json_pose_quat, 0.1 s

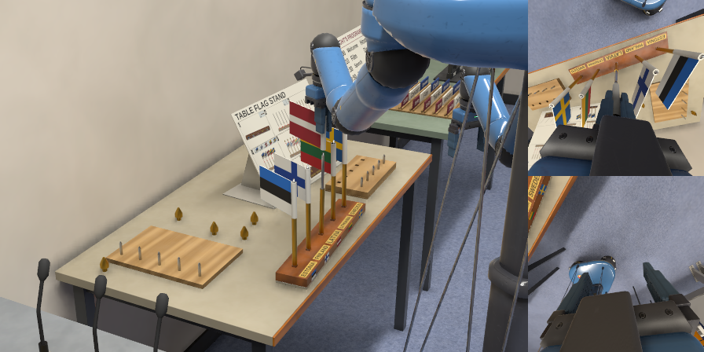R 518 -373 1033, 0 0 -100, 0 -100 0, 94. L 654 22 1124, 0 0 -100, -14 99 0, 14. Base. Camera -1075 1075 1865, 82 -41 -40, -45 -89 -1
{"right": {"position": [0.518, -0.373, 1.033], "rotation": [0.000, 1.000, 0.000, 0.001], "gripper": 0.094}, "left": {"position": [0.654, 0.022, 1.124], "rotation": [0.002, 0.071, -0.997, 0.002], "gripper": 0.014}, "base": [0.000, 0.000, 0.000]}

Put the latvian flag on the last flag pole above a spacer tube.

{"left": {"position": [0.654, 0.023, 1.113], "gripper": 0.000}}
